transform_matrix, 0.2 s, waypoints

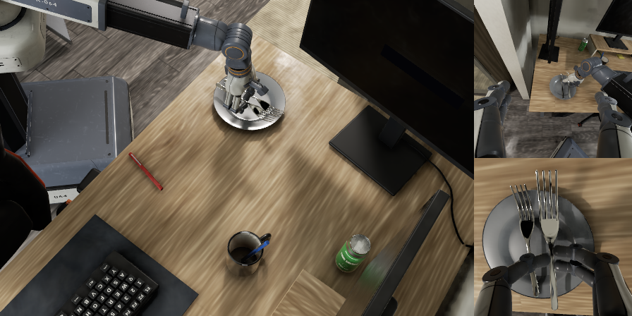R 636 -358 40, 13 -1 -99, -71 -69 -9, 3, tips 0 -12 129, 12 8 130, -12 8 130. L 600 -80 403, 46 -62 -64, -73 -67 12, 126, tips 0 75 145, 12 -74 147, -12 -74 147. Camera 429 -1138 1182, 13 47 -87, 99 -15 6
right matrix: 0.687 -0.714 0.133 0.636 -0.719 -0.695 -0.014 -0.358 0.103 -0.086 -0.991 0.040; gripper: 0.003; thumb: 0.000 -0.012 0.129; index: 0.012 0.008 0.130; middle: -0.012 0.008 0.130
left matrix: 0.497 -0.735 0.462 0.600 -0.412 -0.668 -0.619 -0.080 0.763 0.117 -0.635 0.403; gripper: 0.126; thumb: 0.000 0.075 0.145; index: 0.012 -0.074 0.147; middle: -0.012 -0.074 0.147

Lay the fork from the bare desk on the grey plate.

right matrix: 0.693 -0.707 0.138 0.639 -0.714 -0.701 -0.007 -0.355 0.102 -0.094 -0.990 0.026; gripper: 0.000; thumb: 0.000 -0.008 0.127; index: 0.012 0.005 0.128; middle: -0.012 0.006 0.128
left matrix: 0.497 -0.735 0.461 0.600 -0.413 -0.668 -0.619 -0.080 0.763 0.117 -0.635 0.403
